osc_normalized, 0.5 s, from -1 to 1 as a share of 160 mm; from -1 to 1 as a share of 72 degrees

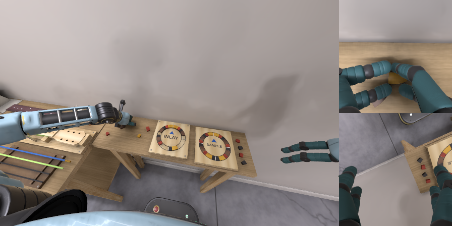R 294 -372 208, 0 0 -100, 42 91 0, 112, tips 19 -66 131, 19 66 131, -19 66 131, -19 -66 131. L 494 320 17, 50 0 -87, -1 -100 0, 0, tips 1 0 132, 19 -13 105, -19 -13 106, -19 12 106. Base. Camera 130 13 547, 65 12 -75, 17 -98 0

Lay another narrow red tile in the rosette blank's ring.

[0.000, 0.000, 0.000, 0.000, 0.000, 0.000, -1.00, 0.000, 0.000, 0.000, 0.000, 0.000, 0.000, 0.000, 0.000, 0.000, 0.000, 0.000, 0.000, -0.058, -0.016, 0.108, 0.000, 0.000, 0.000, 1.00, 0.000, 0.000, 0.000, 0.000, 0.000, 0.000, 0.000, 0.000, 0.000, 0.000, 0.000, 0.000, 0.000, 0.000, 0.000]
